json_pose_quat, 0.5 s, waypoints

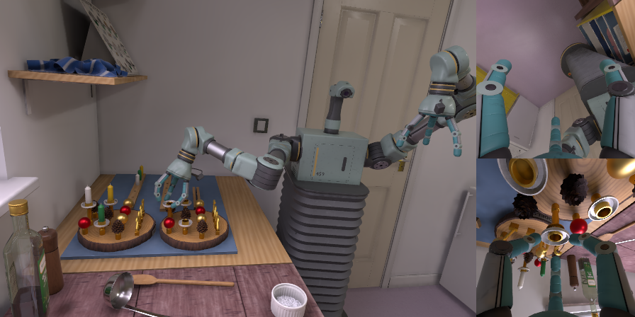R 354 -636 140, 27 -34 -90, 96 18 22, 47, tips 0 -35 147, 28 17 147, -24 14 146. L 421 166 418, 0 0 -100, 0 -100 0, 142, tips 0 82 147, 71 -41 147, -71 -41 147. Base. Camera 1285 -412 568, -96 1 -27, -1 100 8
{"right": {"position": [0.354, -0.636, 0.140], "rotation": [0.219, 0.639, 0.736, -0.042], "gripper": 0.047, "thumb": [0.000, -0.035, 0.147], "index": [0.028, 0.017, 0.147], "middle": [-0.024, 0.014, 0.146]}, "left": {"position": [0.421, 0.166, 0.418], "rotation": [0.000, -1.000, 0.000, 0.001], "gripper": 0.142, "thumb": [0.000, 0.082, 0.147], "index": [0.071, -0.041, 0.147], "middle": [-0.071, -0.041, 0.147]}, "base": [0.000, 0.000, 0.000]}

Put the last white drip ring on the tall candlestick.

{"right": {"position": [0.354, -0.636, 0.134], "gripper": 0.062, "thumb": [0.000, -0.040, 0.147], "index": [0.035, 0.020, 0.147], "middle": [-0.033, 0.019, 0.147]}, "left": {"position": [0.421, 0.165, 0.418]}}
